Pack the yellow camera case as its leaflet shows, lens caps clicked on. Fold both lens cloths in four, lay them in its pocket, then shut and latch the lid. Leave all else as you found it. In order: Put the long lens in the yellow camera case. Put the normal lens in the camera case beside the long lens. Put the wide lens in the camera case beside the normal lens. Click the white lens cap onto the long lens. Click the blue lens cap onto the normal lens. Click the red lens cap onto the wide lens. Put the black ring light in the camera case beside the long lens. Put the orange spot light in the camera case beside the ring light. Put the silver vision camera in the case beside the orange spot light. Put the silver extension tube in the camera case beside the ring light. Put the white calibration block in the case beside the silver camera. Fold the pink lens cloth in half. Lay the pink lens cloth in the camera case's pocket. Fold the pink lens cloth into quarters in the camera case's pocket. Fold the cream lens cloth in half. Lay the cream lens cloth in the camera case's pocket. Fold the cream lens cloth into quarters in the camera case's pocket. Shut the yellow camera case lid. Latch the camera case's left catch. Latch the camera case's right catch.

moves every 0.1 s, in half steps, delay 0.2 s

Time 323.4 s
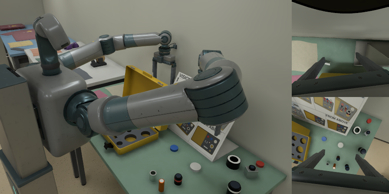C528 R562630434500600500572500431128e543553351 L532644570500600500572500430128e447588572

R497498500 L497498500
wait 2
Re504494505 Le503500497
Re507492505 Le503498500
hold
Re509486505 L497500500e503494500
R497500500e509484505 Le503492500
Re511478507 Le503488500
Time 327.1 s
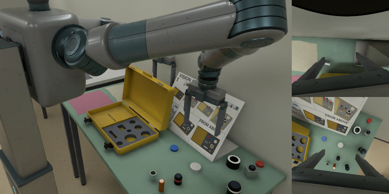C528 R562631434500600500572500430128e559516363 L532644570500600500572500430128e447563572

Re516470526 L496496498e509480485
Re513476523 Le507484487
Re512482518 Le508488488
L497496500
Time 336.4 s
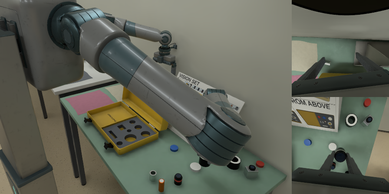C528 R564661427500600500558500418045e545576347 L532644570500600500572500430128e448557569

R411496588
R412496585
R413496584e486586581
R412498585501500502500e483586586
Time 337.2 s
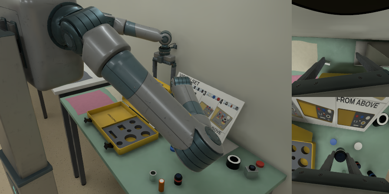C528 R539661452500600500558500418045e542599367 L532644570500600500572500430128e448557569

R413496584e522514609
R413496584e528500614
R413498584e525500619
R415502582e519498619
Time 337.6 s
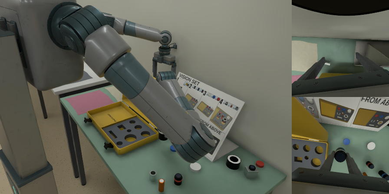C528 R526661465500600500558500418045e542605383 L532644570500600500572500430128e448557569

R419510578e503508611
R434524564e488516587
R448538547
R467540527
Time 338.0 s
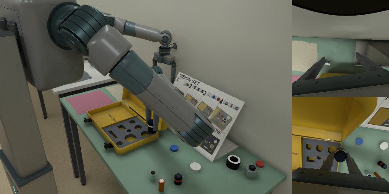C528 R512662480500600500558500418045e545606404 L532644570500600500572500430128e448557569

R482536512
R493522503
hold
R497502503
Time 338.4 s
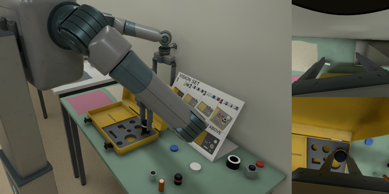C528 R507668484500600500558500418045e542609407 L532644570500600500572500430128e448557569

hold
hold
hold
hold
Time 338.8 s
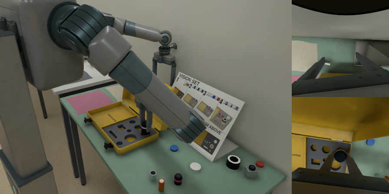C528 R507669485500600501558501418045e542609407 L532644570500600500572500430128e448557569

R497500500499500498500
R496504498
R494508499
R497510500
R497512500
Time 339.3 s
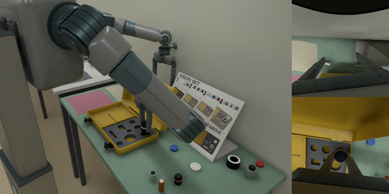C528 R507670485500600500558500418045e542610408 L532644570500600500572500430128e448557569

R497512500
R497512500
R497512500
R497512500
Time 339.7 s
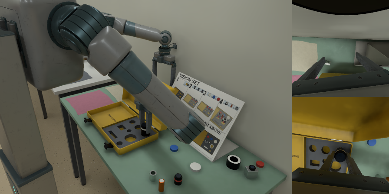C528 R507672485500600500558500418045e541610408 L532644570500600500572500430128e448557569

R497512500
R499512498
R499512498
R499512498
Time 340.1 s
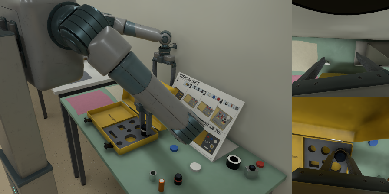C528 R506674485500600500558500418045e541611407 L532644570500600500572500430128e448557569

R499512498
R497508500
R497498500
hold
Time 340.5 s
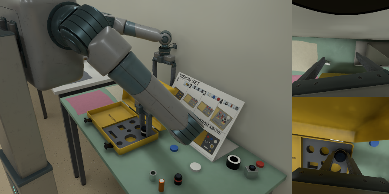C528 R507676485500600500558500418045e540611407 L532644570500600500572500430128e448557569

hold
hold
hold
hold
R497498500500500500510
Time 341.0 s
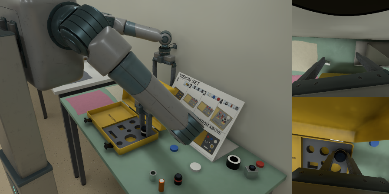C528 R507676485500600500558500418045e540611407 L532644570500600500572500430128e448557569

R497498500500500500509
hold
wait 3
R497488500
R497478500
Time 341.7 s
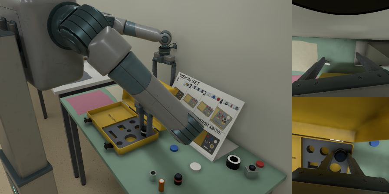C528 R507676485500600500558500418054e540611407 L532644570500600500572500430128e448557569

R499458498
R501442494
R508430475
R516432453
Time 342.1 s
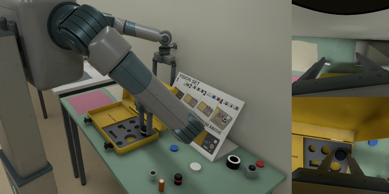C528 R507673485500600500558500418054e541610407 L532644570500600500572500430128e448557569

R526450424
R534472403e526462402
R538488389
R540496385
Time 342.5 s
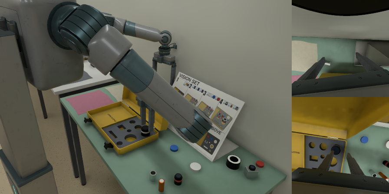C528 R510663475500600500558500418054e546604399 L532644570500600500572500430128e448557569

R540498385
R540500385
R540500385
R540498388500500500503
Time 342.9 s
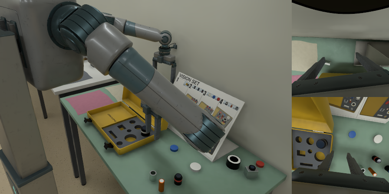C528 R516663460500600500558500418054e549598384 L532644570500600500572500430128e448557569

R540498388
R540498388
R540498385
R540498385
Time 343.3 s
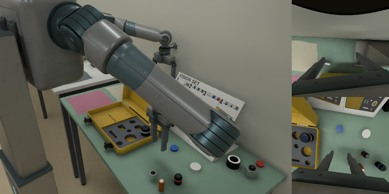C528 R523663442500600500558500418057e550586365 L532644570500600500572500430128e448557569

R542498383
R542498383
R542498386
R540498388
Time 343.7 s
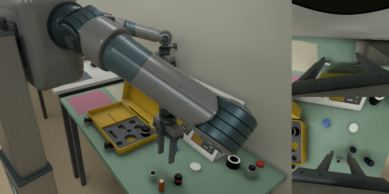C528 R529663424500600500558500418057e550569348 L532644570500600500572500430128e448557569

R540498388
R540498385
R542500383
R539506386
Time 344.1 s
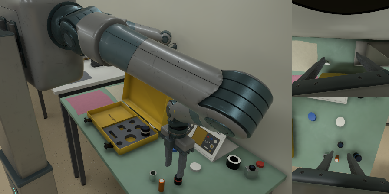C528 R537663404500600500558500418057e547545337 L532644570500600500572500430128e448557569

R534526400
R528550418
R518566446
R509572470
